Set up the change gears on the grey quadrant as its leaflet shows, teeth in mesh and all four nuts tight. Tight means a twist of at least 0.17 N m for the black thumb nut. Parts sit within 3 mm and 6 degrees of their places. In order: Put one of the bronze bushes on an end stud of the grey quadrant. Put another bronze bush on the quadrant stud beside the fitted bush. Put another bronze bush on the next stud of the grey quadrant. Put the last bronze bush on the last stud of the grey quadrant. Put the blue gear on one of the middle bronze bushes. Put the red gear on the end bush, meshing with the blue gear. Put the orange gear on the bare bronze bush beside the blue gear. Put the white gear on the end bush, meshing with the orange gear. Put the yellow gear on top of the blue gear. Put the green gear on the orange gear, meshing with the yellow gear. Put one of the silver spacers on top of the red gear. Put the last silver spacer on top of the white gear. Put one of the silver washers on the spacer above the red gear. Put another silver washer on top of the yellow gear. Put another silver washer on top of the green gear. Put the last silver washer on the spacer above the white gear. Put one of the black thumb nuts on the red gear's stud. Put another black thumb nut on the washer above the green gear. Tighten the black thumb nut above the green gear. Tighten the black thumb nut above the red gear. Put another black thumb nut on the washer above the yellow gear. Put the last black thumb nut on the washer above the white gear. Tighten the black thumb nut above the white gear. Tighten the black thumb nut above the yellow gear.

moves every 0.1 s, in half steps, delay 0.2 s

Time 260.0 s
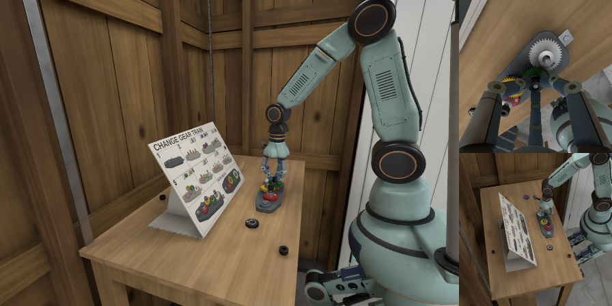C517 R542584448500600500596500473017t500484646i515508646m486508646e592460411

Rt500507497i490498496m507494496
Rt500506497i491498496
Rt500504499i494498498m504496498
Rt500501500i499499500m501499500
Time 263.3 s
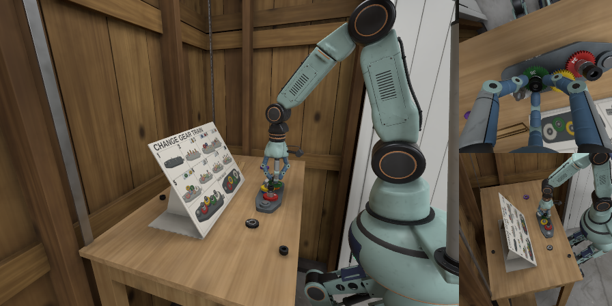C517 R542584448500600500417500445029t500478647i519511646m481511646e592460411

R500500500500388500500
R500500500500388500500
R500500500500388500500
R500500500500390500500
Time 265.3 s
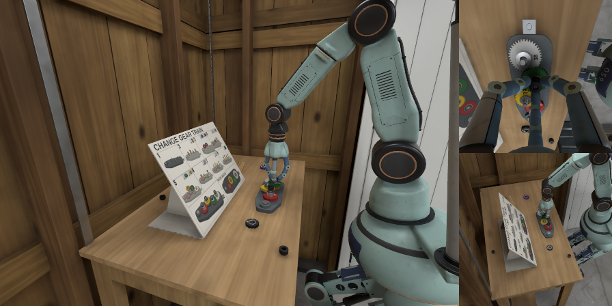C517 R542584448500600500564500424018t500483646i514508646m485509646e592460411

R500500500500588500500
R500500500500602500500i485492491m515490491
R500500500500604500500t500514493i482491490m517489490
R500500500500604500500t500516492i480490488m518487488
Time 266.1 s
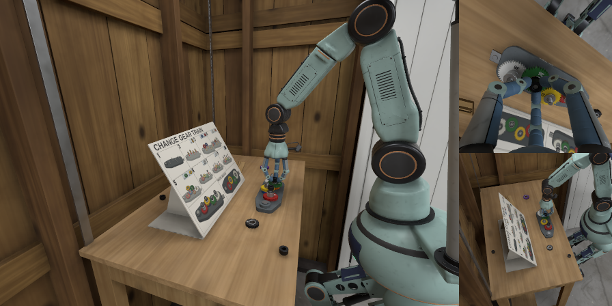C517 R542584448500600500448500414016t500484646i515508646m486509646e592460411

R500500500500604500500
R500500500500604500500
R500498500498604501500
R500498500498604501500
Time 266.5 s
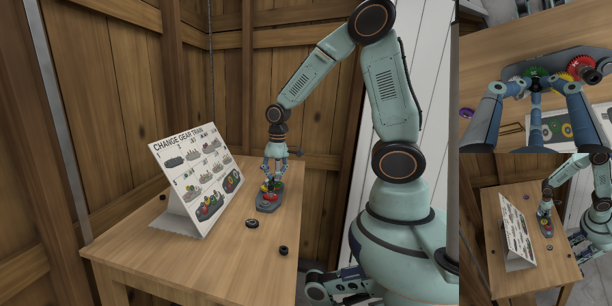C517 R542585448500600500403501474016t500484646i515508646m486509646e592460411

R500500500500604500500
R500500500500602500500m518486488
R500498500500604500500
R501498502500604500500
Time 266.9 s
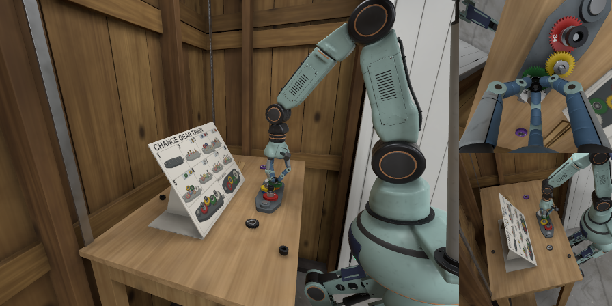C517 R542585448500600500413500550016t500484646i514508646m486509646e592460411

R501500502500604500500
R501500502500604500500
R501498502500604500500
R500498500500604500500i478492487
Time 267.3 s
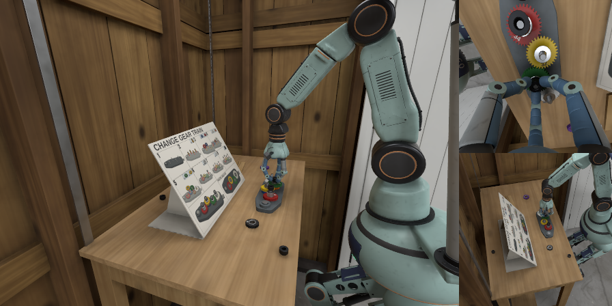C517 R542585448500600500473500596016t500484646i515507646m487509646e592460411

R500500500500588500500
R499500503501548502500i476495487m515483488
R499498503
R501498502500502500500i476497488m513480488
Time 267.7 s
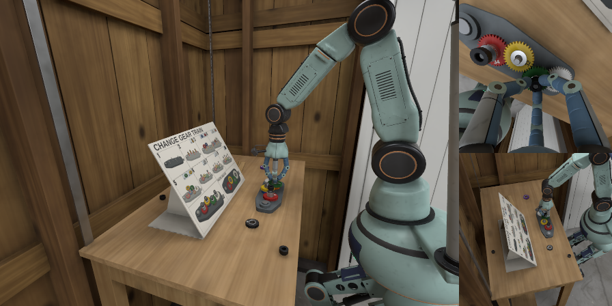C517 R542585448500600500539500592017t500484646i516504646m489512645e592460411

hold
Ri476499488m513479488
R501498502500512500500
R503498501500544500500i476500488m513478487
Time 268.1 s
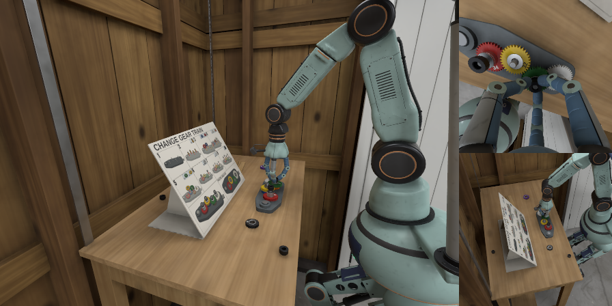C517 R541585448500600500541500591016t500484646i515504645m488512646e592460411

R503498501500560500500
R503498501502538499500t501517491i476501488m512476487
hold
R502498499500502500500t501517491i475503488m512474487
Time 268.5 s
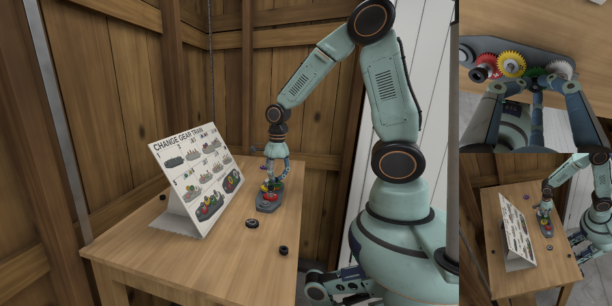C517 R541585448500600500565500576016t500484646i515503645m488512646e592460411

hold
hold
R503500501500536500500t501517491i475504488
R503500501500566500500
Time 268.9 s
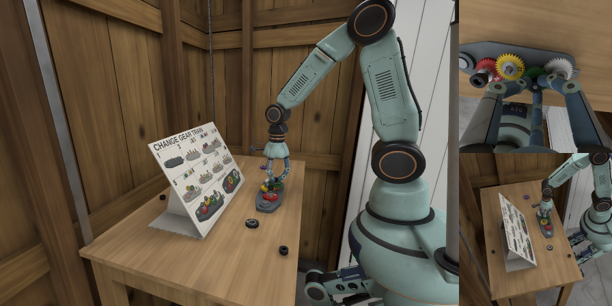C517 R541585448500600500567500575016t500484646i515504645m486511646e592460411

R506498501500550500500t501515492i474504488m519491489
Rt501510494i475500487m516508495
hold
Rt500512494i483489489
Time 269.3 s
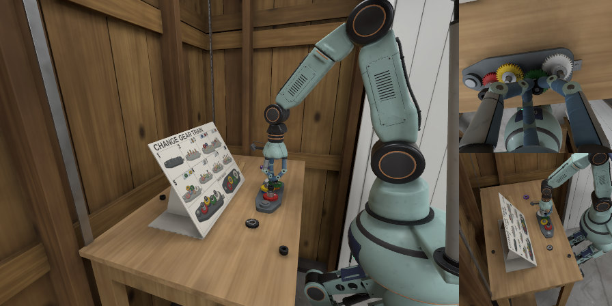C517 R540585448499600501586500551011t500489644i512507645m489489639e591460411

Rt500509495i487492492m510503497
R513500498499500498500t500503499i495498498m504502500
Rt500499500i500503500m499501500
Rt500498500i501504500m497502501
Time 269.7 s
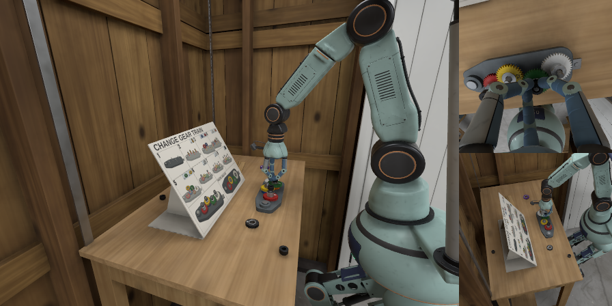C517 R540584448499600501587501550011t500488645i513505645m490489639e592460411

Rt500497499i503505500m496504501
Rt500495500i504505500m493510504
Rt500494500i505505501m492518507
Rt500494501i503502501m491520508
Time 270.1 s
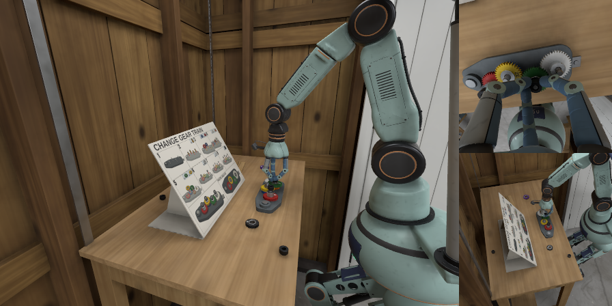C517 R541584448499600500587500549020t500482646i516509645m486489639e592460411

R500500500500492500500t500497501i501500501m492518506
R500500500500456500500m498511502
R500500500500416500500t500501500i500499500m502503500
R500500500502398499500t500501500
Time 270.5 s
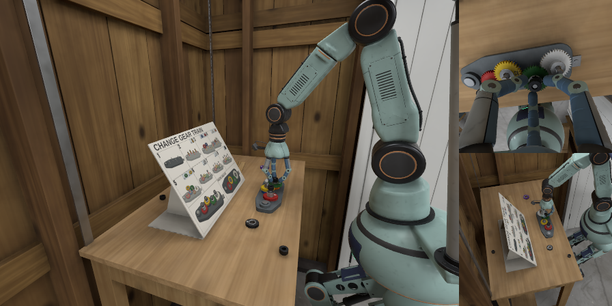C517 R542584448500600500584500555032t500477646i519512646m477510647e592460411

R500500500502396499500
R500500500500394500500
R500500500500394500500
R500500500500396500500
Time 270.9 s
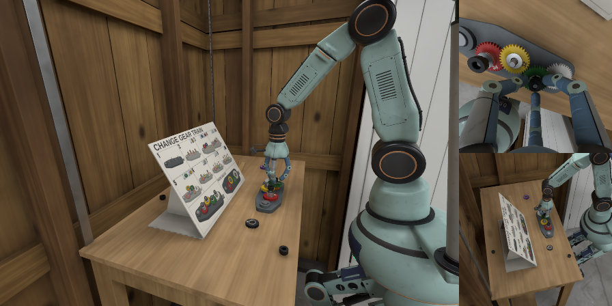C517 R542584448500600501533499594030t500478646i519511646m479512647e592460411

R500500500500402500500
R500500500500438500500
hold
hold
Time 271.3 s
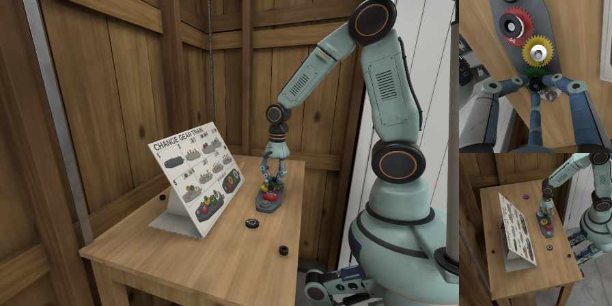C517 R542584448500600500452499588029t500478646i519511646m480512647e592460411

hold
Rt500505500i496498500m505497500
hold
Rt500505500i496498500m505497500
Rt500505500i496498500m505497500
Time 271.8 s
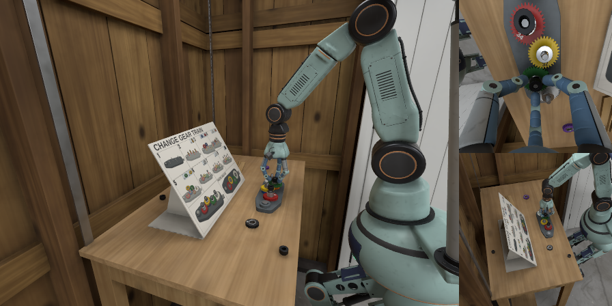C517 R542584448500600500449499586026t500480647i518510646m482511647e592460411

Rt500499500i500499500m505497500
Rt500504498i495497498m505497497
Rt500510495i487492493m513492492
Rt500514494i484491491m515491490
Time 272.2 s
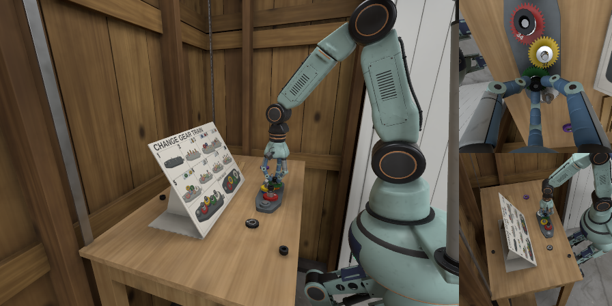C517 R542584448500600500449499586020t500482647i516509647m485508647e592460411

R500500500500518500500m515492491
R500500500500548500500
R498500501500570500500t500512494
R498500501500578500500i484492491m514490491
R498500501500562500500t500513494i482494491m513487491
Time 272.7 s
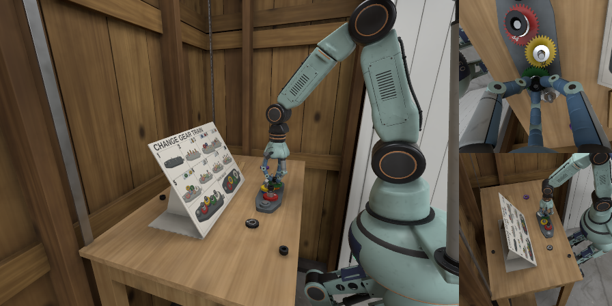C517 R542585448500600500471500596017t500484646i516507646m488509646e592460411

R498498501500532500500t500515492i478495489m513484490
Rt500517491i476496487m514482488
Ri476498488m514480488
hold
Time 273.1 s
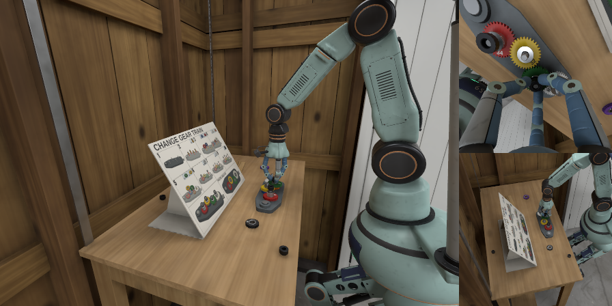C517 R542585448500600500506500600017t500483646i516503646m490512646e592460411

R500498500500518500500i477499488m514479487
R500498500500552500500i476500489m514478487
R501498502500556500500
R503498501500532500500i476502489m512475487
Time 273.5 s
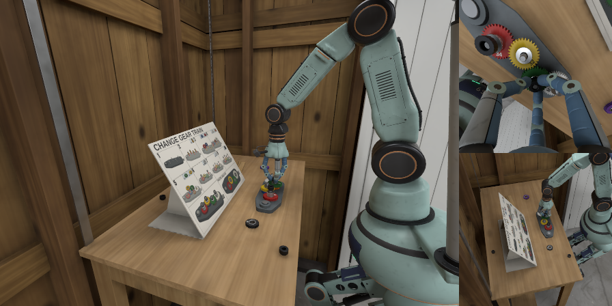C517 R541585448500600500516500599016t500484646i516503645m489512646e592460411

Rt501517491i476503489m511473487
hold
Rt501517491i476502489m511473486
Rt500509496i489497495m507487494
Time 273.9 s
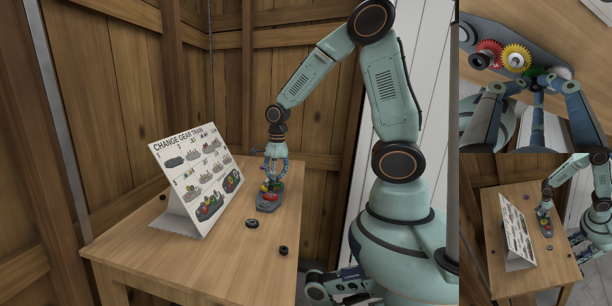C517 R541585448500600500536500593016t500483646i515505645m490513646e592460411

R500500500t500501500i500498500m502503500
Rt500498500i502499500m500504500
Rt500496500i503501500m498505500
Rm499505499
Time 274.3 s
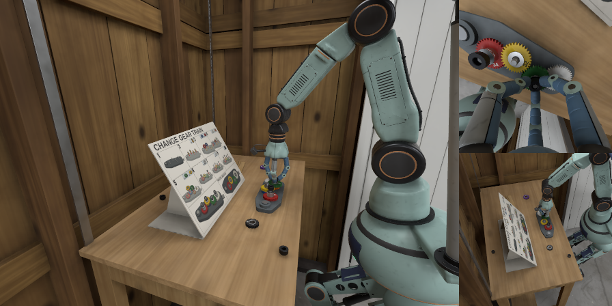C517 R542584448500600500536500593019t500482647i516506646m487510646e592460411

hold
Ri501501500m498502500
Rt500499500i501502500m496499501
R500500500500482500500i501503501m496497501
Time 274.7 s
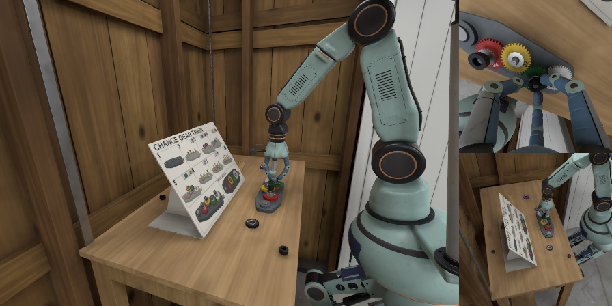C517 R542584448500600500536500593025t500479647i518507646m486515646e592460411

R500500500500450500500
R500500500500428500500m498498500
R500500500500420500500i500501500
R500500500500420500500i500501500
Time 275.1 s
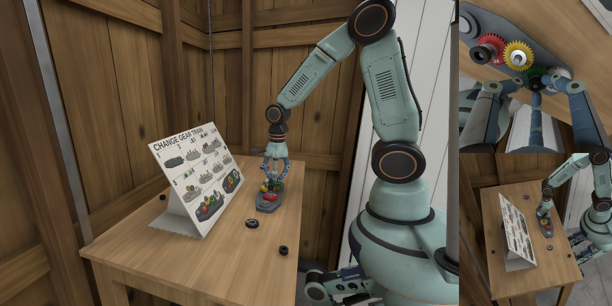C517 R542584448500600500513500599028t500478647i519510647m482512647e592460411

R500500500500420500500
R500500500500436500500
R500500500500470500500
hold
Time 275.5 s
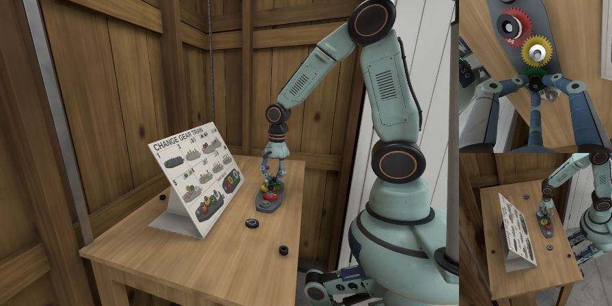C517 R542584448500600500461500592028t500478647i519511647m481512646e592460411

R500500500500500500500
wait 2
Rt500505500i495497500m504497500
hold
Rt500505500
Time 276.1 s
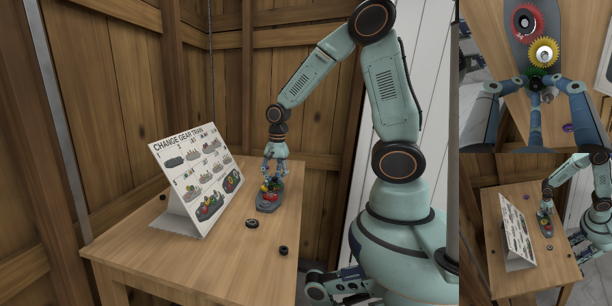C517 R542584448500600500449500586027t500479647i519511647m481511647e592460411

Rt500503500i499500500m504497500
R500500500500518500500t500500499m504497500
R500500500500548500500t500504498i494496497m504498498
R500500500500570500500t500511495i486492492m511494493
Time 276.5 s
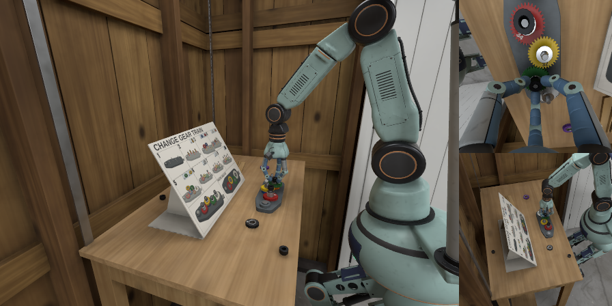C517 R542584448500600500454500589021t500482647i516509647m485509647e592460411

R500500500500580500500t500515493i481489489m515490490
R500500500500562500500t500513494i483492491m513490492
R498500501500530500500t500513494i481494491m511488492
Rt500515493i478495489m512485491
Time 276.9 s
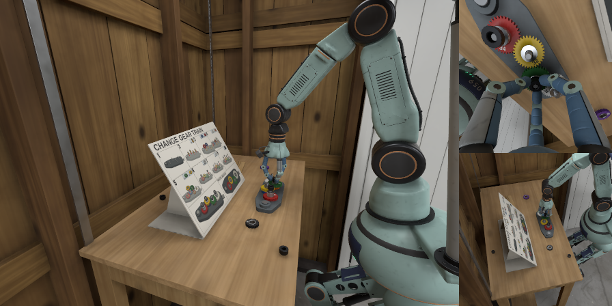C517 R542585448500600500502500600017t500483646i517505646m489511646e592460411

Rt500517492i476495488m514483489
Rt500517491i476495487m515482488
R502498499500520500500m515481487
R502498499500552500500i476496487
R502500499500556500500m514479487
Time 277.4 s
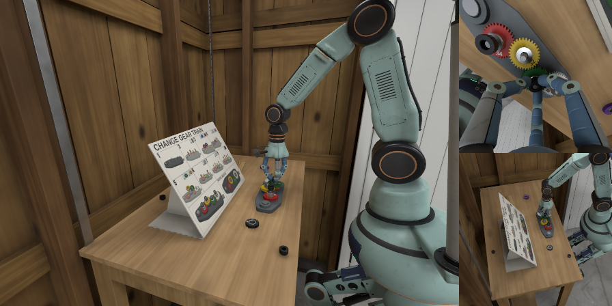C517 R541585448500600500507500600017t500483646i515504646m488511646e592460411

R503498501500532500500i475497487m513477487
hold
R500500500i474498487m512476487
hold
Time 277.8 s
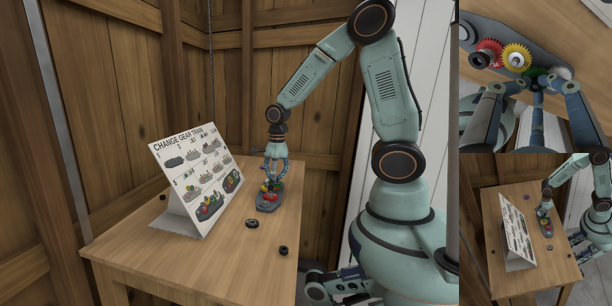C517 R542585448500600500536500593016t500483646i516504646m488510646e592460411

R500498500500520500500
R500500500500554500500t501517491i474499487
R500500500500558500500
R500500500500532500500t501517491i474501487
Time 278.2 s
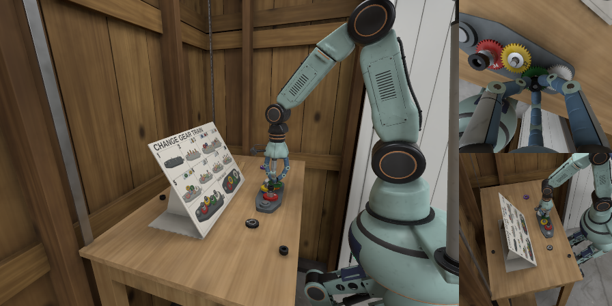C517 R542585448500600500546500589017t500483646i515504646m487509646e592460411

Rt501517491m513476486
Rt501517491i475503488m513474486
hold
R503500498500524500500
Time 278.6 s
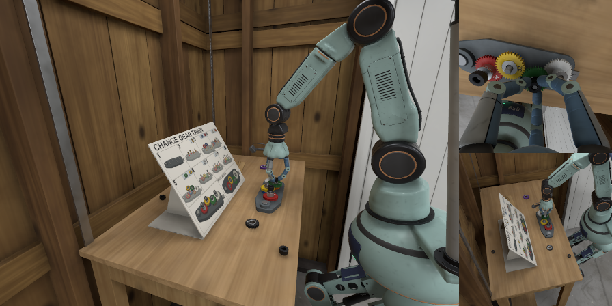C517 R541585448500600500563500578016t500484646i514503645m487511646e591460412

R503500498500564500500t501517491i475504488
R503500498500570500500
R502498499500540500500
R503500501500512500500t501516492i474497487m518491489
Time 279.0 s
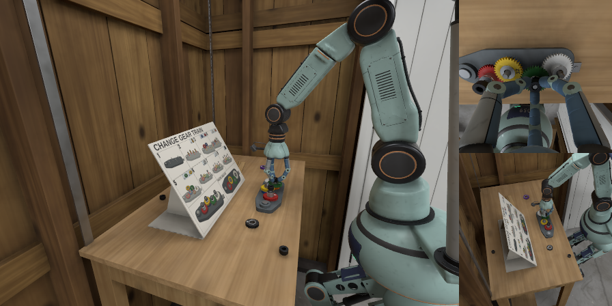C517 R541585448500600500585500552017t500484646i514509646m483500645e592460411

Rt501512493i476493486m515508496
hold
Rt500506497i488496494m507502498
R511500498t500499500i499500500m500499500
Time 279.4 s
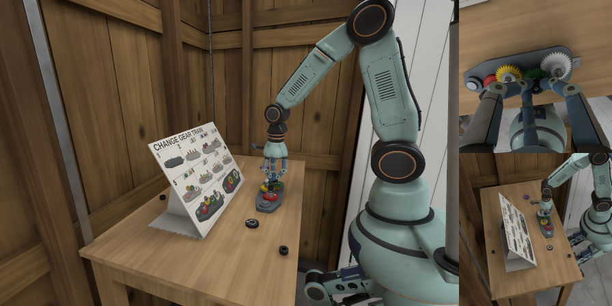C517 R540584448499600501588500548013t500487644i511510646m490489638e592460411

Rt500498500i501502500m498501500
Rt500496500i503503500m496502501
Rt500494500i505505499m492508503
Rt500493500i507503499m491515506
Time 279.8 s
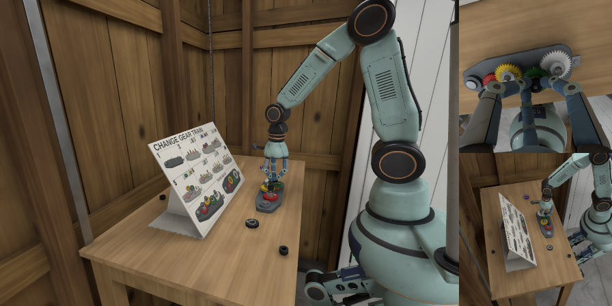C517 R541584448500600500588500547019t500483646i514511647m488489638e592460411

Rt500493501i506501500m489517507
Rt500497501i503499501m494519506
R500498500m499511503
R500496500
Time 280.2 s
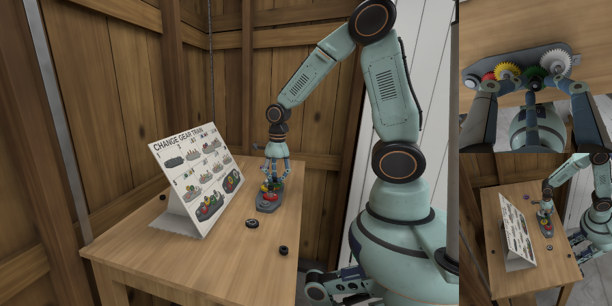C517 R542584448500600500588500548031t500476646i520513646m479503644e592460411

R500496500i500499500
R500496500
R500494500
R500494500
